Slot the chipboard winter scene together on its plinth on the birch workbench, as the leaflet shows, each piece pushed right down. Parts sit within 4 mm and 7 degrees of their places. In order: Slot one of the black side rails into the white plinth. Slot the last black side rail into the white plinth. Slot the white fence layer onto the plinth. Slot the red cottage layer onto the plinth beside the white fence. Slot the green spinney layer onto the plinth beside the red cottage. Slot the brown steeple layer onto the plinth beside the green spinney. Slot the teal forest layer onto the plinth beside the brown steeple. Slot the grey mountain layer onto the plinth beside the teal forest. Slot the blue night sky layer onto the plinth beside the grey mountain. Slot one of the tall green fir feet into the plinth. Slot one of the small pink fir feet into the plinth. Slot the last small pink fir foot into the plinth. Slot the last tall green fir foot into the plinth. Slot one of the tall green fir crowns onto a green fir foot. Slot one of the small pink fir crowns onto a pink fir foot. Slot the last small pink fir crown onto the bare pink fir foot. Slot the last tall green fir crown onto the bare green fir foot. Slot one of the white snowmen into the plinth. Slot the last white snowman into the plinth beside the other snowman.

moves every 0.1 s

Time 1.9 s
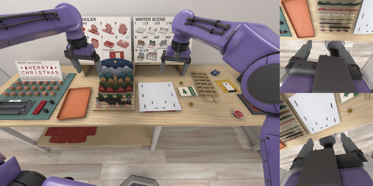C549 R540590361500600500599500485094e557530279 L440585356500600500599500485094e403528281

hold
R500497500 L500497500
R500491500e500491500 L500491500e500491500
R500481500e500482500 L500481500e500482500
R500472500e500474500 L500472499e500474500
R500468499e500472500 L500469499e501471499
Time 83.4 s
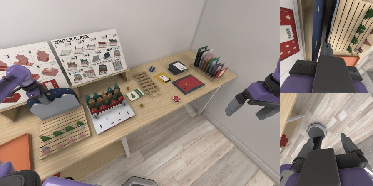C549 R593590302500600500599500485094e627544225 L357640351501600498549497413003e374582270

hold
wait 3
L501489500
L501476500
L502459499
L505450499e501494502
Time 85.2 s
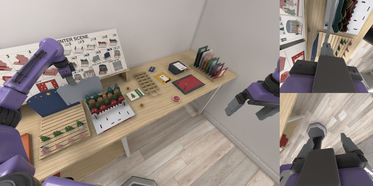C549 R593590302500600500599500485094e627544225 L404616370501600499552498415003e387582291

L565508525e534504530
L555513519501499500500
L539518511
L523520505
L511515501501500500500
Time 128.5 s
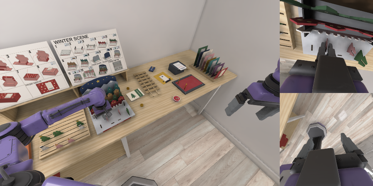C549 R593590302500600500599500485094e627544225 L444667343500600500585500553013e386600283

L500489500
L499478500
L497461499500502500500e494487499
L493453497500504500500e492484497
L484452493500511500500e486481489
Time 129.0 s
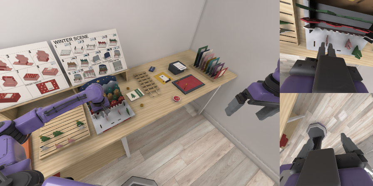C549 R593590302500600500599500485094e627544225 L443656342500600500586500551013e384597282

L473459489499518500500
L462471485499526500500
L455482482499531500500
L450493480500534500500
L449500479500535501500
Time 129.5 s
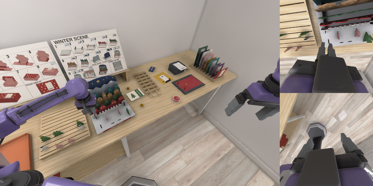C549 R593590302500600500599500485094e627544225 L430645337500600500597500522013e374586271

L448504479500535501500
L449505479499535500500
L448506479499535500500
L449506479500536500500
L449506479500536500500e497469467
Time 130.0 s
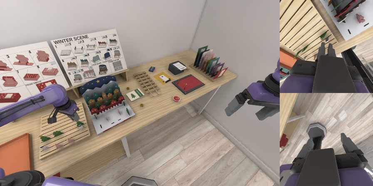C549 R593590302500600500599500485094e627544225 L406647327500600500594500465013e369573254

L449506479500536500500e499472469
L450507479500534501500
L453509481500533501500
L457512482500530500500
L462515485500526500500
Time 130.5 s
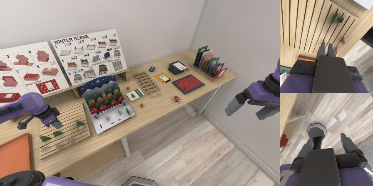C549 R593590302500600500599500485094e627544225 L385650318500600500565500424013e369563242

L472517488500519500500
L481518492500513501500
L491514496
hold
L500502500500501500500
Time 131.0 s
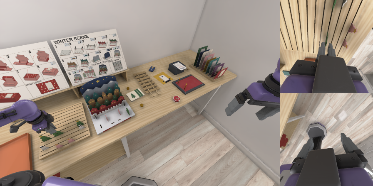C549 R593590302500600500599500485094e627544225 L377657315500600500550500413013e369563240

hold
hold
hold
hold
L500509500
L500518500
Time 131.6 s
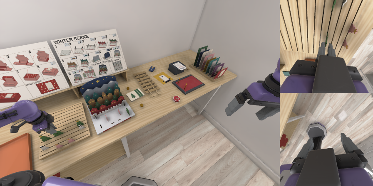C549 R593590302500600500599500485094e627544225 L377658315500600500549500413013e369564240

L500524499
L499523500
L500516500
hold
hold
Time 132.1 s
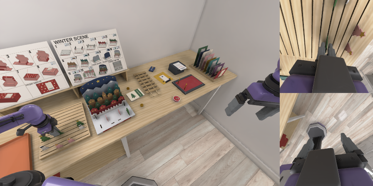C549 R593590302500600500599500485094e627544225 L377665314500600500549500413013e368567243

hold
L500499500500500500487
hold
hold
hold
hold
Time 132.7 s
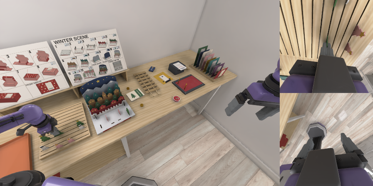C549 R593590302500600500599500485094e627544225 L377665315500600500549500413003e368567243

hold
L500489500
L501476500
L505460501500496500500
L511451502500492500500e503484487
L521453504500484500500
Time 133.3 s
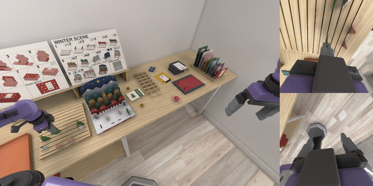C549 R593590302500600500599500485094e627544225 L378654315500600500553500415003e369563239

L530461507500478500500
L538474509499471500500
L543483511499467500500
L547491511499464499500
L548495512500463499500
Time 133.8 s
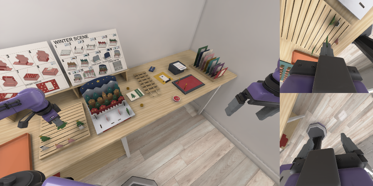C549 R593590302500600500599500485094e627544225 L392642318499600500579500439003e369562243

L548498511500463500500
L548499511500463500500
L548500511500463500500
L548501512501463499500
L547504512501463500500
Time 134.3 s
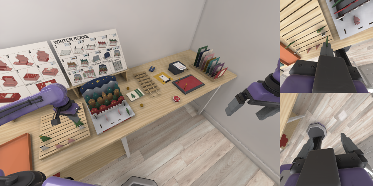C549 R593590302500600500599500485094e627544225 L415642324500600499600500495003e369573255

L546507511500464500500
L544513510500466500500
L539519509500470500500e513527531
L532530508501475500500
L526537506501480500500
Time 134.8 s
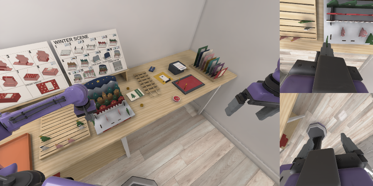C549 R593590302500600500599500485094e627544225 L431647328500600499592501539003e374586269

L517539503501487499500
L509533501500493499500
L502521500
L500510500500499500500
hold
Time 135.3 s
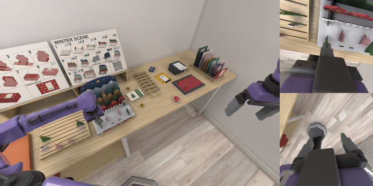C549 R593590302500600500599500485094e627544225 L437661329500600500585500553003e376592273

hold
hold
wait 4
L499501499
L499503499501500501500
L499504499
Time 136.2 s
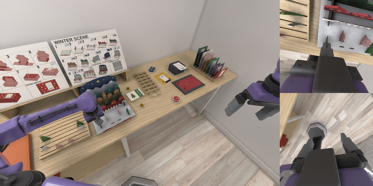C549 R593590302500600500599500485094e627544225 L437661329500600500585500553003e376592273

L499503500
L500502501
L501501501
L502501501
L502501501
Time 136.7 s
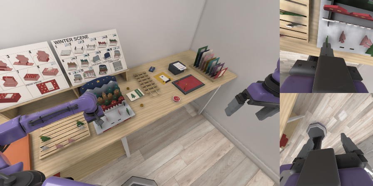C549 R593590302500600500599500485094e627544225 L437662329499600500585500553003e377592273

L500501500
L499500499
L498500498
L497500498
L498501499
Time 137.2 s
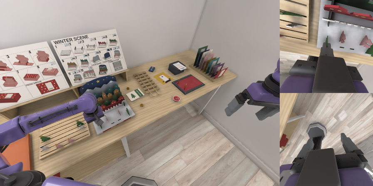C549 R593590302500600500599500485094e627544225 L437662329500600501585499553003e376592272

L499503499
L500505500
L500507500
L500508500
L500507500
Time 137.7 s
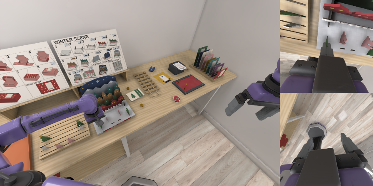C549 R593590302500600500599500485094e627544225 L437665329500600501585500553003e377592273

L500505500
hold
hold
hold
L500502500500500500510
hold
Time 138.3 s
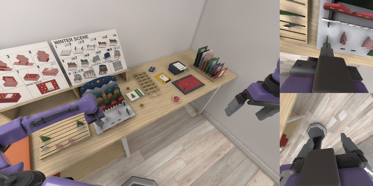C549 R593590302500600500599500485094e627544225 L437665329500600500585500553013e377593273

hold
hold
L500499500
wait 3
L500490500
L500478500
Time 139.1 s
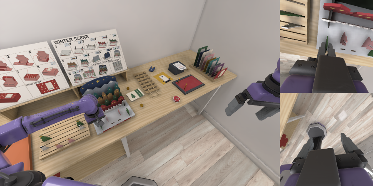C549 R593590302500600500599500485094e627544225 L437665329500600500585500553013e377593273

L498462500500503500500
L495455500500507500500e494487494
L490457500500515500500
L485467500499521500500
L481479501499527500500
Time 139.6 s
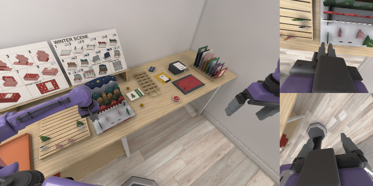C549 R593590302500600500599500485094e627544225 L434648329500600501591500540013e374586270

L478487501499531500500
L477493501500533500500
L476497501500534500500
L475500501500534501500
L476502501500535500500
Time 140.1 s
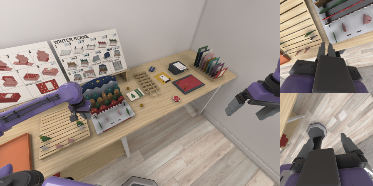C549 R593590302500600500599500485094e627544225 L424645330500600501600500493013e371581265

L476504501500535500500
L476505500500535500500
L475506500500535501500
L476506500500534501500
L478506501500532500500
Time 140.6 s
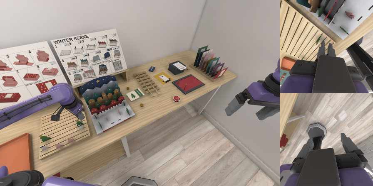C549 R593590302500600500599500485094e627544225 L414647330500600500583500444013e370578259

L480506501500529500500
L482506501500526500500
L483507501500524501500
L486508500500519500500
L490508500500515500500
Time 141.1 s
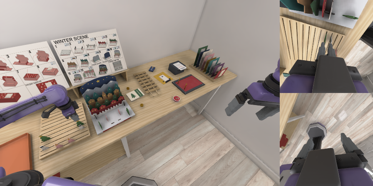C549 R593590302500600500599500485094e627544225 L406650330500600500555500417013e369576257

L494506500
hold
hold
hold
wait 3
L500510500
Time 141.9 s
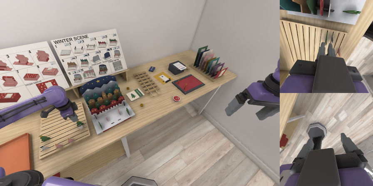C549 R593590302500600500599500485094e627544225 L404651330500600500549500413013e369576257

L500520500
L500527500
L500525500
L500517500
hold
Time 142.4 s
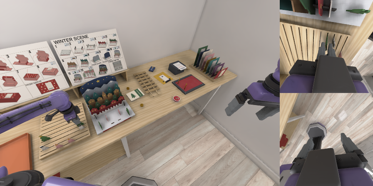C549 R593590302500600500599500485094e627544225 L404660330500600500549500413013e370578259

hold
hold
L500500500500500501487
hold
hold
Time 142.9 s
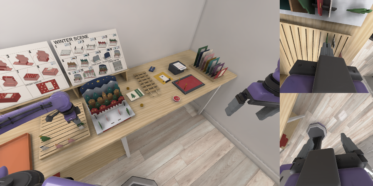C549 R593590302500600500599500485094e627544225 L404661330499600500549500413003e370579259

L500500500
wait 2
L500489500
L501477500
L505461502
L511452503
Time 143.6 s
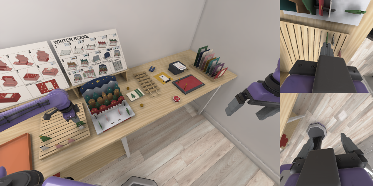C549 R593590302500600500599500485094e627544225 L405654330499600500550501413003e369577258

L524452508
L537458512
L553471518499499500500
L565482522e521527551
L573492524e529529558
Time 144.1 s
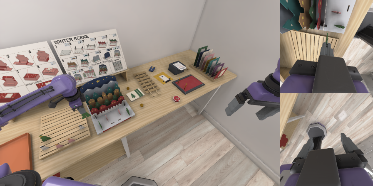C549 R593590302500600500599500485094e627544225 L421638336499600500550500414003e373581268

L576498524500499500500e536530558
L576500524
L576500524501498499500
L576500524e552513551
L574502524e556511546
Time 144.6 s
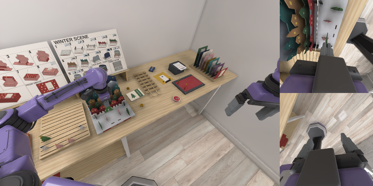C549 R593590302500600500599500485094e627544225 L451638346499600499552500414003e391591293

L568505522501499500500e554510538
L558509519e549508529
L542513513e537509518
L527515509
L512513504
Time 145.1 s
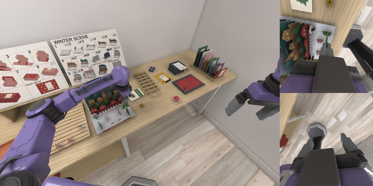C549 R593590302500600500599500485094e627543225 L476641354499600499553500415003e410595305

hold
hold
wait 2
L500500500
hold
hold
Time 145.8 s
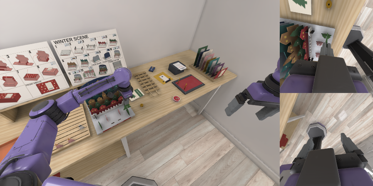C549 R593590302500600500599500485094e627544225 L478643355499600500553500415003e411596305

hold
L500502501499499499500
L500508501
L500515501
L500520500
L500522500
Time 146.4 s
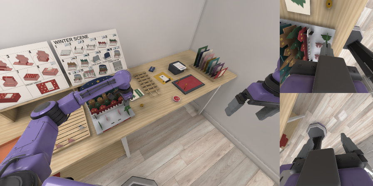C549 R593590302500600500599500485094e627544225 L478647355500600499553499415003e412598305

L499522500e501512496
L499522499e501513496
L500520499e501512496
L500518500e501509497
L500512500
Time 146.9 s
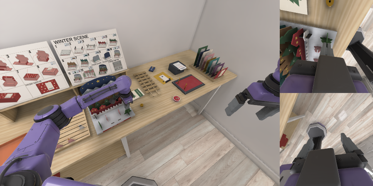C549 R593590302500600500599500485094e627544225 L478657355500600499553499415003e412602304

L500506500
hold
hold
hold
L500502500500500500510
hold
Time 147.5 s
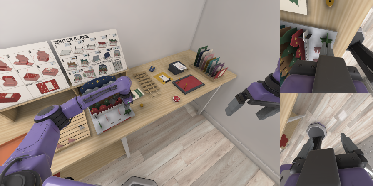C549 R593590302500600500599500485094e627544225 L478657355500600499553499415004e412603304

hold
hold
hold
hold
hold
L500489500
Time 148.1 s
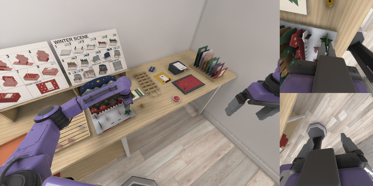C549 R593590302500600500599500485094e627544225 L478658355500600499553499415013e412603303

L499477500
L496460498e494483504
L491453494e488479502
L478455486e475480494
L464466477500501500500e461480484
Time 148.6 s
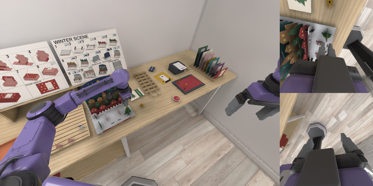C549 R593590302500600500599500485094e627544225 L475643353500600500553500415013e408596304

L448483467e448487470
L438497461e442491458
L433508457499501500500e441492448
L432512456e444488441
L433515456499502501500
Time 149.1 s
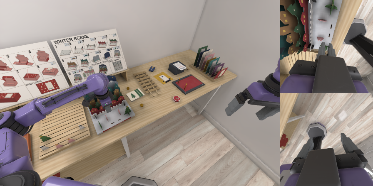C549 R593590302500600500599500485094e627544225 L454640339501600501552500415013e384591286

L433515456
L432515457
L432515456499501500500
L432515457
L435515458499501500500
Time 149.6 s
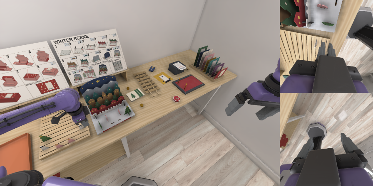C549 R593590302500600500599500485094e627544225 L422647319500600500551500414013e369575256

L441515462
L449515467499501500500
L462516476
L474516484500501501500
L487511492e501493493
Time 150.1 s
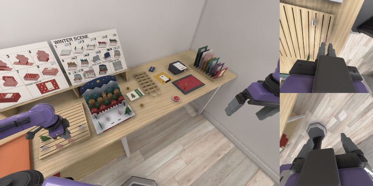C549 R593590302500600500599500485094e627544225 L402654306500600500550499413013e369563237

L494506496e501495499
L499501499500500500500
hold
hold
hold
hold
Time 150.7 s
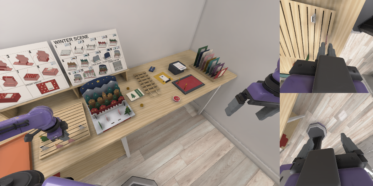C549 R593590302500600500599500485094e627544225 L400656305500600500549500413013e369562237

L500508500
L500517501
L500523500
L500521500
L500514500
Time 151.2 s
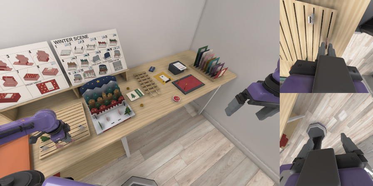C549 R593590302500600500599500485094e627544225 L400663305500600500549500413013e369564240

L501506500500500500500
hold
hold
L500500500
L499500500500500500487
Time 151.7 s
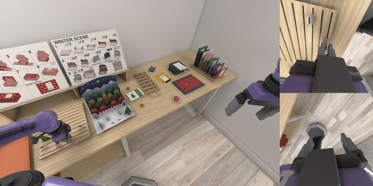C549 R593590302500600500599500485094e627544225 L400664305500600500549500413013e368565241

hold
hold
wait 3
L500489500
L501476501
L505459504
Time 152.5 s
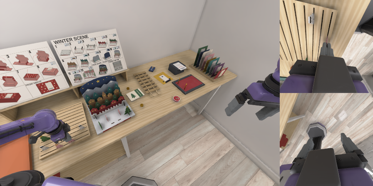C549 R593590302500600500599500485094e627544225 L400662305500600500549500413003e369564239

L511451508
L522451517
L534459526499499500500
L548473538
L558485546
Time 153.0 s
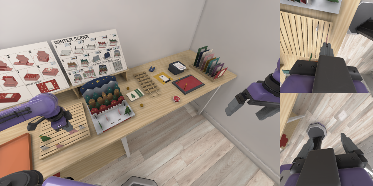C549 R593590302500600500599500485094e627544226 L410642313500600499550500414003e368566244

L564494550500499500500
L566498551
L566499551501498500500e533553576
L567499551e543546573
L566501550e550538567
